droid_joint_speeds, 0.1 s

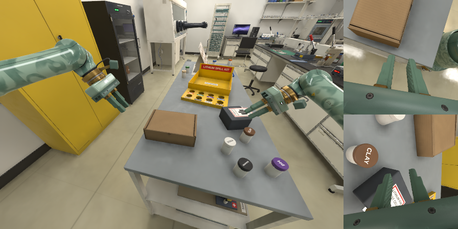R joints 88 42 -60 49 153 -118 -132, 619 -295 988, -1 70 -71, 0 71 70, 30. L joints 115 56 -95 90 152 -95 -28, 534 239 1043, 0 -51 -86, -100 0 0, 22. Torso joints 260. Base. Head 6 39. Camera 184 10 1306, 77 8 -63, 11 -99 0

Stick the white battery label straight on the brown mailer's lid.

[-0.01, 0.03, 0.00, 0.07, 0.00, 0.02, 0.02, 0.73, 0.01, 0.02, 0.00, 0.03, 0.00, 0.00, 0.00, 0.80, 0.000, 0.012, -0.271, 0.26, 0.00, 0.00]
